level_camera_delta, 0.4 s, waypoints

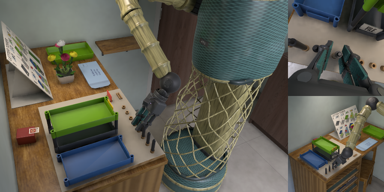R 47 776 778, -48 84 -25, -46 0 89, 27. Base. Camera 838, 5 62 78, 100 -8 0

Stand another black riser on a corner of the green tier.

R500498501500500500473 B500500500
